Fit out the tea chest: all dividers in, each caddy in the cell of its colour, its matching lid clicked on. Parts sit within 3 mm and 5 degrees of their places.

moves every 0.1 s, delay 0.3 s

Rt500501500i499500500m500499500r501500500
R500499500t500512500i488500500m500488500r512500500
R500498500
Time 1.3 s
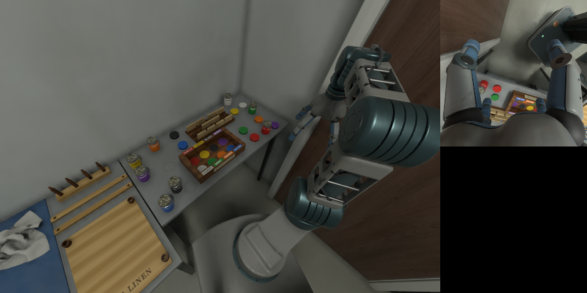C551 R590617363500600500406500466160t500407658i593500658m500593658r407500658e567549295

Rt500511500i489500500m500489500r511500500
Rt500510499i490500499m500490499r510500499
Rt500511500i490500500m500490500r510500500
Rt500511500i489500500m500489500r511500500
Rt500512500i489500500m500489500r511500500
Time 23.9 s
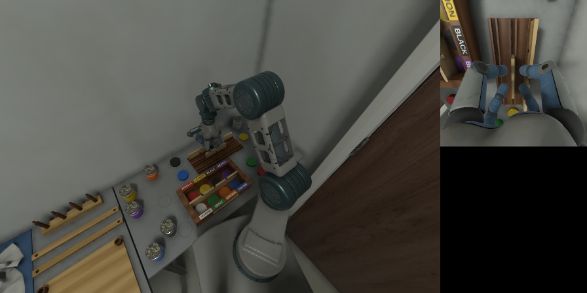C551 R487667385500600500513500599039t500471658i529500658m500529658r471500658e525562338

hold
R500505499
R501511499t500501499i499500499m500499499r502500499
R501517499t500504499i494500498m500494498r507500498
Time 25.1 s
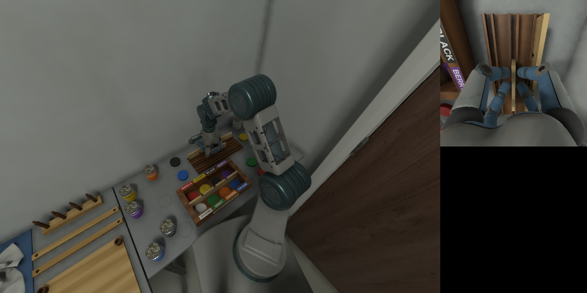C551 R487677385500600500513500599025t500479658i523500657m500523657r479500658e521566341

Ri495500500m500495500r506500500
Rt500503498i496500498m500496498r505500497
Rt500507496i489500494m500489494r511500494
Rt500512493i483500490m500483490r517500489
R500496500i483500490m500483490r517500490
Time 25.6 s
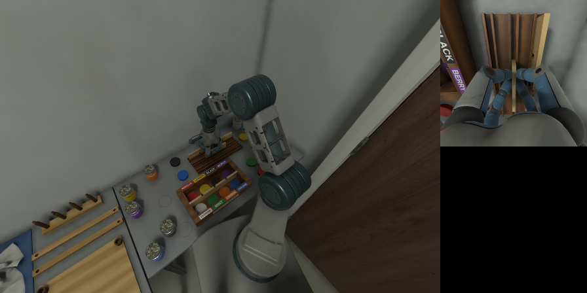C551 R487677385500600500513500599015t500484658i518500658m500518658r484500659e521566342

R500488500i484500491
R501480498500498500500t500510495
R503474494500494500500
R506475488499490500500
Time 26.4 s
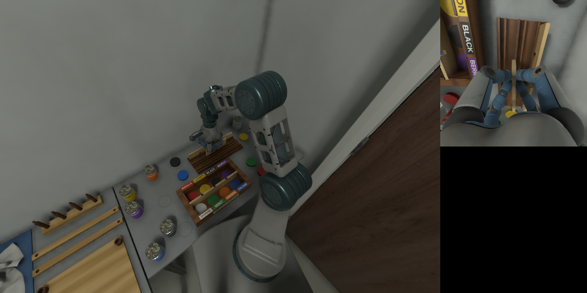C551 R489667382500600500503500600011t500486656i516500656m500516657r486500657e525561337

R510495481498482499500
R509496480499482499500
R509496480499481500500
R510496481498481500500
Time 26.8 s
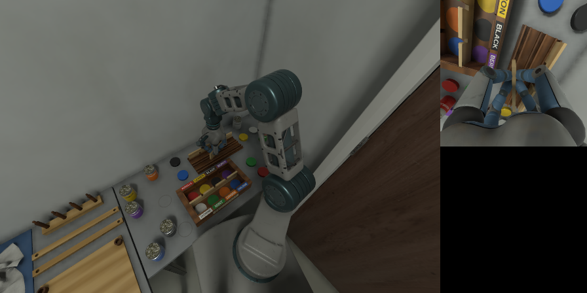C551 R493663374500600498476502597011t500486656i516500656m500516657r486500657e531557330

R510496481498482500500
R509496481498482500500
R510495481499482500500
R510495481499482500500
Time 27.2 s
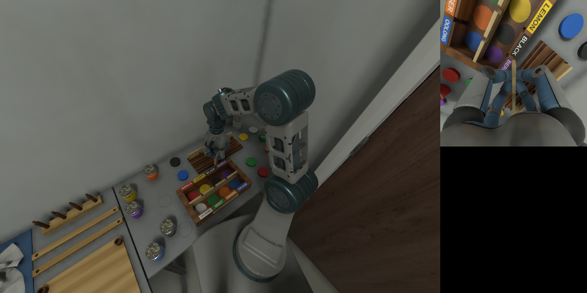C551 R498662366501600497451503587011t500486656i516500656m500516657r486500657e535554325

R510496481498482500500
R509496481498482500500
R509496481499481500500
R510495480499481500500
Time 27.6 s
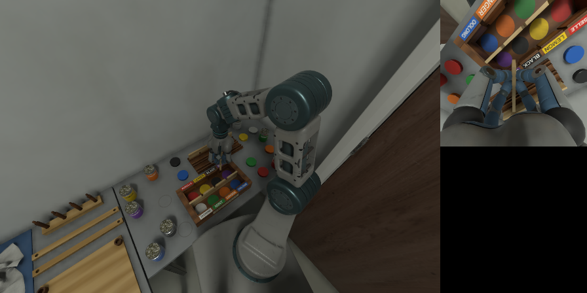C551 R502660358502600496430504571011t500486656i516500656m500516657r486500657e540552319

R510495481498482500500
R510496481498482500500
R510497481498482500500
R510499481499482500500
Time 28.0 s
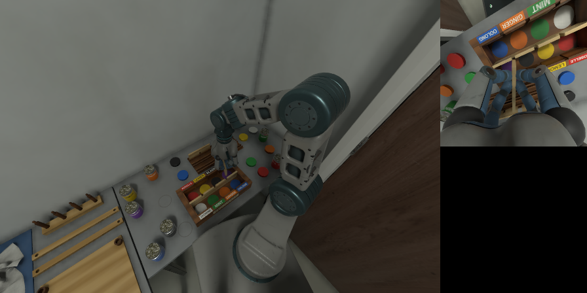C551 R506658350503600495413505549011t500486656i516500656m500516657r486500657e545550313

R509501481499482500500
R508505484499485500500
R505510489499490500500
R503511494499494500500
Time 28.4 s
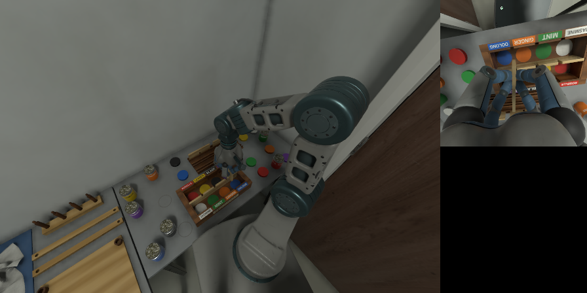C551 R511657342504600494403506525011t500486656i516500656m500516657r486500657e551549308

R501508498
R500505500
hold
hold
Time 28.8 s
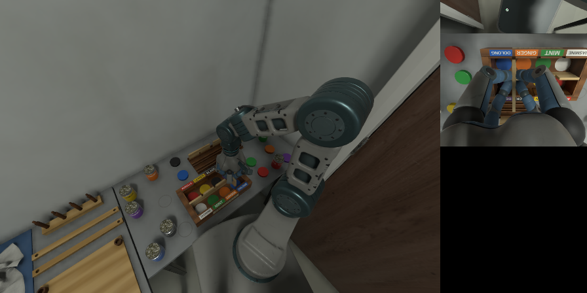C551 R513661338505600493401506511011t500486656i516500656m500516657r486500657e552549306

hold
R500500500
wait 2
R501501499
R502502499499500501500
R501504499
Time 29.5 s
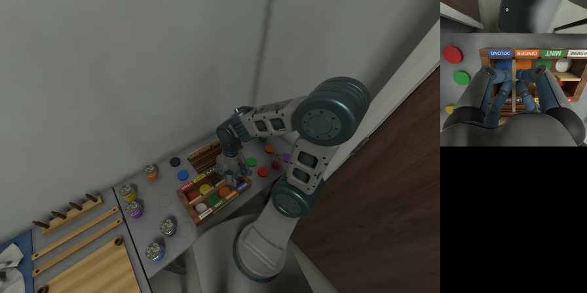C551 R513662338505600493401506511011t500486656i516500656m500516657r486500657e551549307

R500507500
R499507501
R500505501501500501500
R501505500504500503500
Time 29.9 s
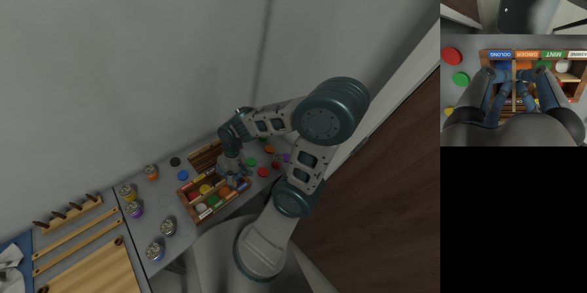C551 R513663337504600492401505511011t500486656i516500656m500516657r486500657e551549308

R502507497506500504500
R502506497505500504500
R501504498
R500502499501500501500
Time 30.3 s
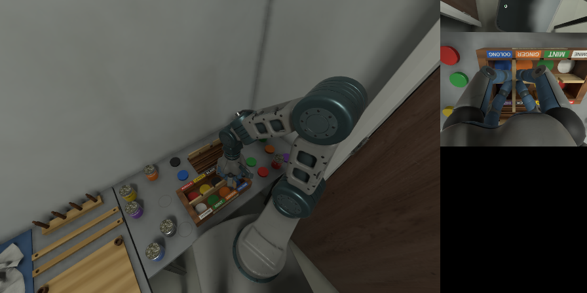C551 R513666338502600496401502511011t500486656i516500656m500516657r486500657e550549308

hold
hold
hold
R500506500
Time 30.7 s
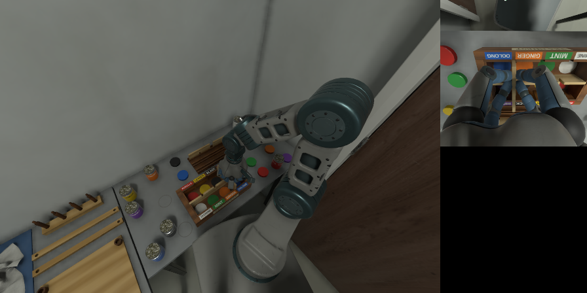C551 R514668337499600499401499511011t500486656i516500656m500516657r486500657e552549306

R500512500
R500517500e490505509
R500518500
R501515500
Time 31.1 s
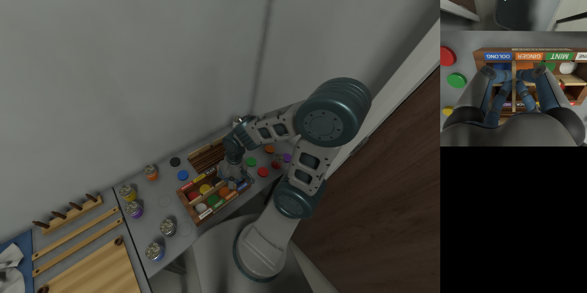C551 R514669337499600499401499511011t500486656i516500656m500516657r486500657e551549307

R500510500
R500506500t500509496m500484491
Rt500507497i488500494m500488494r512500494
Rt500502499i496500498m500496498r504500498
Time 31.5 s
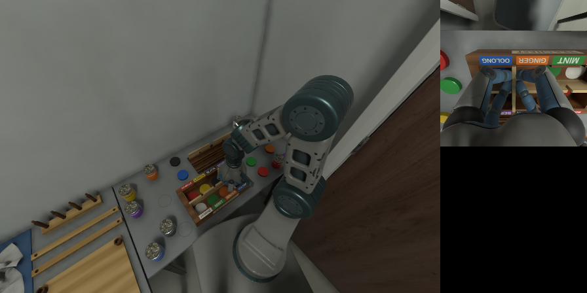C551 R514675337499600499401499511011t500486656i516500656m500516656r486500657e547550311

Rt500499500i501500500m500501500r499500500
Rt500497500i503500500m500503500r497500500
Rt500495500i505500500m500505500r495500500
Rt500493500i506500500m500506500r493500500
Rt500494500i506500500m500506500r493500500
Ri506500501m500502500r496500500
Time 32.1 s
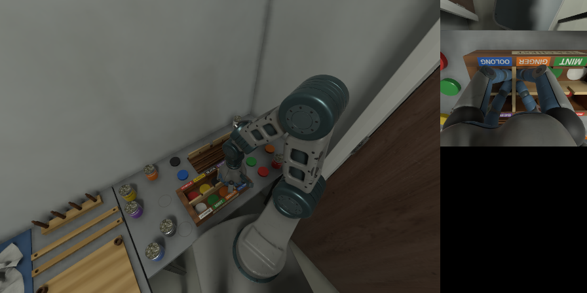C551 R514676337499600499401499511015t500484657i518500657m500518657r484500657e545551312

Rt500497501i506500501
R501500499i504500501m500501500
R501499499t500502499i498500499m500496498r505500498
Rt500505497i492500497m500492496r509500496
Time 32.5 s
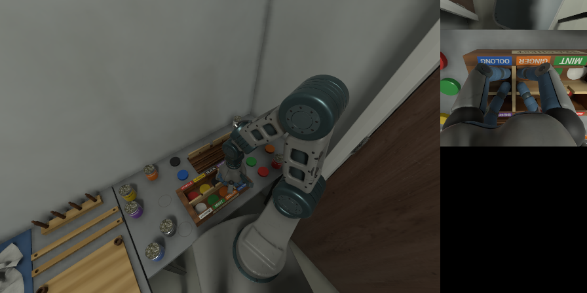C551 R514676337499600499401499511027t500478657i522500656m500524657r477500657e545551312

Rt500507497i490500496m500490496r511500495
Ri491500497m500492497r509500496
Rt500503499m500494498
Rt500499501i499500500m500499500r501500500
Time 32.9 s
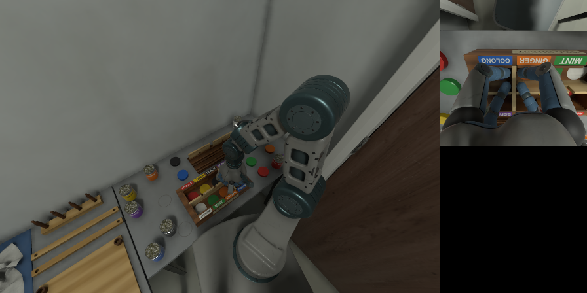C551 R514676337499600499401499511023t500479656i522500656m500521655r480500656e546551312

R500496501t500496502i503500502m500503502r497500502
R499489501i503500501
R496485504500504500500r498500501
R489485510500511500500t500497502i504500502m500504502r495500502e505501496
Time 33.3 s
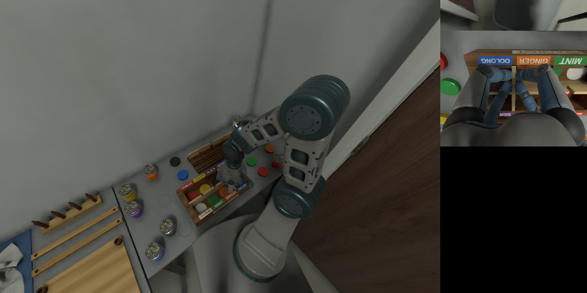C551 R514676337499600499401499511015t500483655i517500655m500517654r484500654e546551312

R483488516500516500500t500496501i505500502m500505502r494500502e498503503
R481492519500518500500t500497501i504500502e491504509
R481495519500519500500t500497500i504500501m500504501r495500501e487503513
R480497519500519500500t500498500m500503500r497500500e485505514
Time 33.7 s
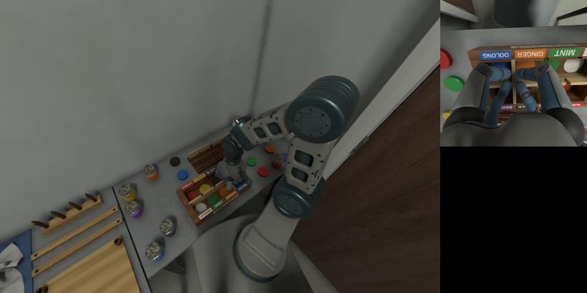C551 R512670339499600499402499518022t500479657i520500656m500520656r481500656e548550310

R480497520500519500500t500497500i504500500m500504500r496500500e485506514
R480497520500519500500
R480497520500519500500t500496500i504500500m500504500r496500500
R480497519500519500500
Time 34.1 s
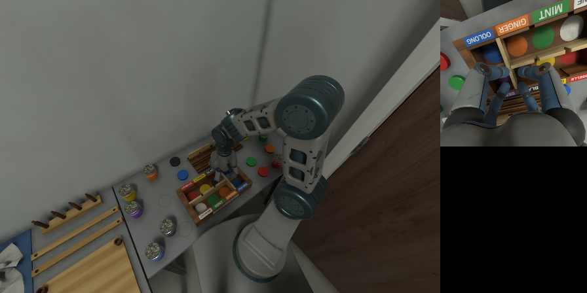C551 R503668346499600500410499544031t500475657i525500658m500525658r475500658e543552314

R480497519501519500500
R480498520501519500500
R481497520500519500500
R481497520500519500500
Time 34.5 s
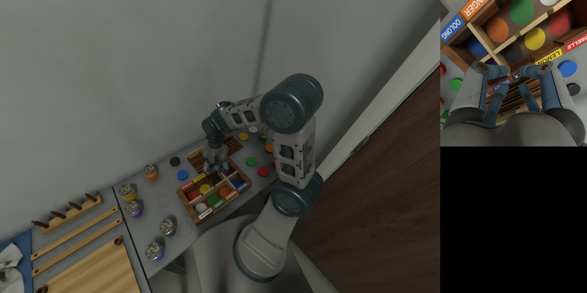C551 R495666355499600499426500567039t500471657i529500658m500529658r471500658e537554320

R480497519500519500500
R480497519500519500500
R480497519501519500500
R480497519501519500500
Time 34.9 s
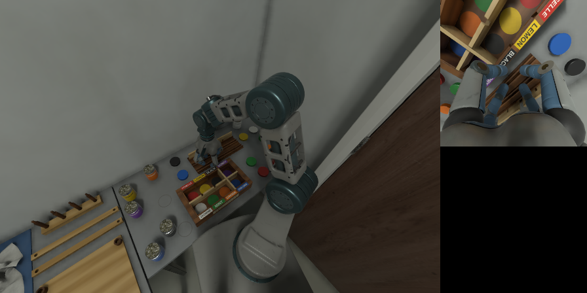C551 R486665363499600500447500585040t500470657i530500658m500530658r470500658e530556325

R480497519500519500500
R481497520500520500500
R481498520500519500500
R480499520501519500500
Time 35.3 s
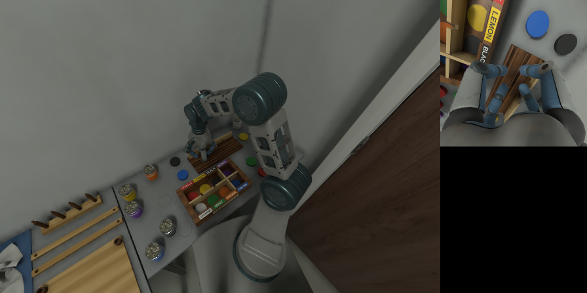C551 R478664370500600500473500596040t500470657i530500658m500530658r470500658e523559330

R483502517501517500500
R487506512500512500500
R493507507500507500500
R497507504
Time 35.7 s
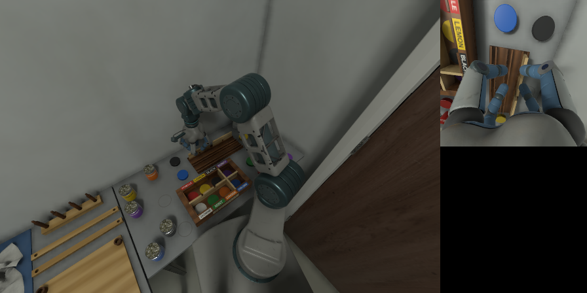C551 R469663379500600500501500600040t500470657i530500658m500530658r470500658e515563336

R499504501501501501500
R500502500
hold
hold
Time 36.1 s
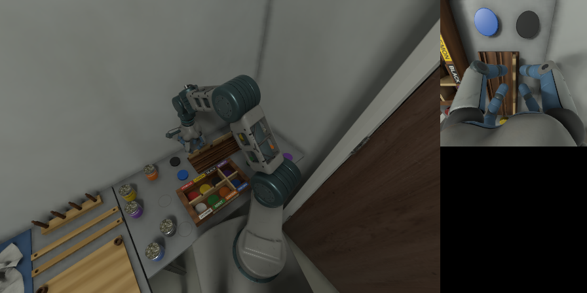C551 R466666382500600500513500599040t500470657i530500658m500530658r470500658e511565339

R500504500e501504501
R500510501i499500500m500499500r501500500e500507503
R501517501t500504499i493500498m500494498r506500498
R500520501t500505500i495500500m500495500r505500500
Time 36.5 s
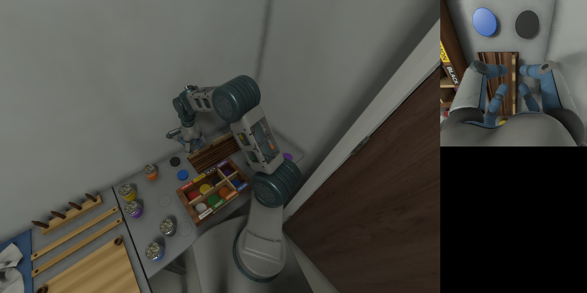C551 R465666382500600500514500599040t500470657i530500658m500530658r470500658e511565339

R500519500i495500500m500495500r505500500
R500514500t500504501i496500501m500497501r503500501
R501508500t500505500i495500500m500496500r504500500
R501504500t500505500i495500500m500495500r505500500
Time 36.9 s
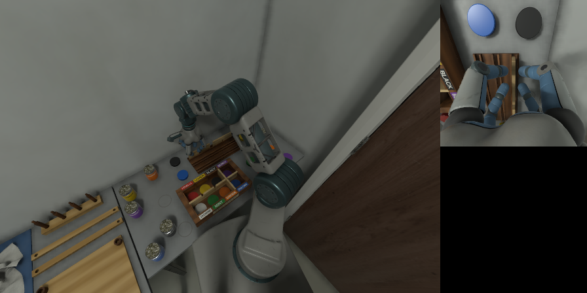C551 R465673382500600500514500599034t500473657i526500657m500526657r474500657e510569341

Rt500506500i494500500m500495500r505500500
Rt500505500i495500500m500495500r505500500
Rt500505500i495500500m500495500r505500500
Rt500501500i499500500m500495500r505500500
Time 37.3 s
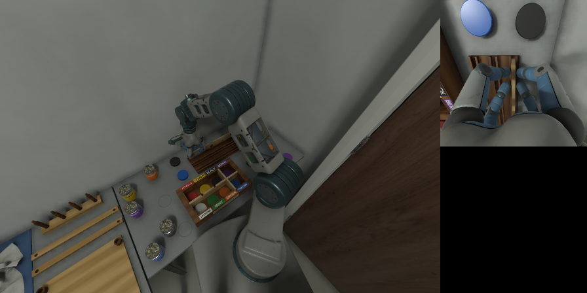C551 R466677382500600500514500599024t500479658i521500658m500522657r478500657e509570342

Rt500502499i498500499m500499499r501500499
Rt500506497i491500495m500492496r507500496
Rt500511494i484500491m500486492r514500492
R500496500t500513493i481500489m500482490r518500490
R500489500
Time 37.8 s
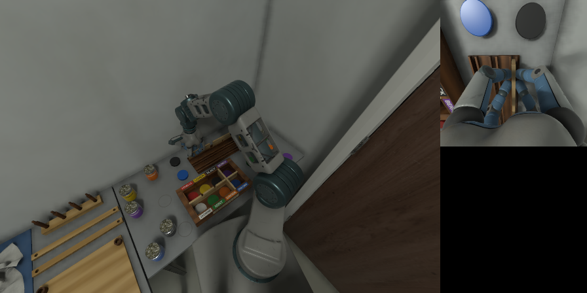C551 R466677382499600500514500599016t500483658i518500658m500517658r483500658e509570342

R501481497500498500500t500511495i483500491
R504474493500494500500
R507475487499490500500
R511481482499486500500
